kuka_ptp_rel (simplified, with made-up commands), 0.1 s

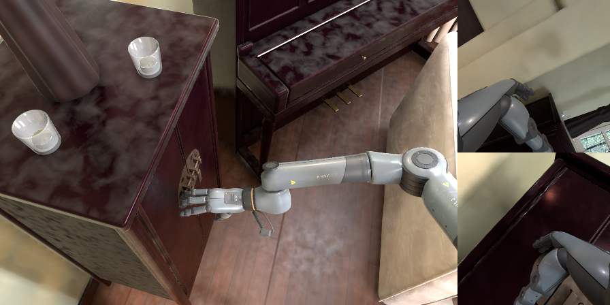R joints 36 71 -46 82 -159 1 -124, 708 -316 816, 62 14 -77, 74 22 64, 96, tips 17 -13 122, 29 106 123, 6 107 125, -18 107 121. L joints 25 43 -5 139 -160 59 -41, 534 65 1152, 57 -80 16, -82 -55 16, 96, tips 17 13 122, 29 -106 124, 6 -107 125, -18 -107 121. Torso joints 554. Camera 523 1 1735, 15 -50 -86, -96 -27 -2

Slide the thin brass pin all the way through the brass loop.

R: PTP_REL {A1 -2.30, A2 -0.02, A3 2.65, A4 2.71, A5 -0.37, A6 1.81, A7 -0.72}
L: PTP_REL {A1 -0.26, A2 0.15, A3 0.29, A4 0.14, A5 0.21, A6 -0.14, A7 0.01}
